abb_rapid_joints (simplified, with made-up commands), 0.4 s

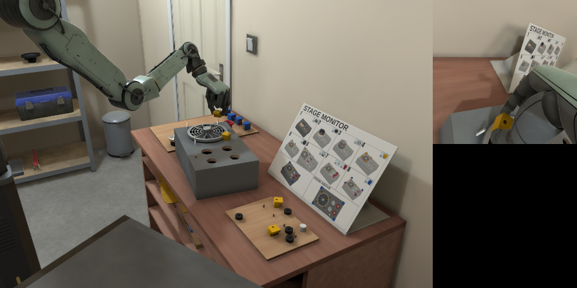R joints -22 36 73 -38 -101 73, 716 128 196, -1 -1 -100, 49 -87 1, 12, tips 20 34 148, 21 77 150, 8 54 76, -13 51 67. Torso joints 794. Base. Camera -69 -1046 747, 49 75 -45, 83 -56 -2
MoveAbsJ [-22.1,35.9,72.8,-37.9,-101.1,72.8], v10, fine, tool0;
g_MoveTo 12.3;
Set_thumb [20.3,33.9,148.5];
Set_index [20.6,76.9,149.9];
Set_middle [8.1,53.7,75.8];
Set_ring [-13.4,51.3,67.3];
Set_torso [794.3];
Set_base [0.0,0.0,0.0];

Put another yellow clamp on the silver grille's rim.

MoveAbsJ [-23.1,37.4,68.2,-37.4,-99.2,75.8], v50, fine, tool0;
g_MoveTo 0.0;
Set_thumb [22.4,49.9,144.4];
Set_index [22.6,62.9,145.8];
Set_middle [8.1,52.9,76.4];
Set_ring [-13.3,50.5,67.9];
Set_base [0.1,0.0,0.0];
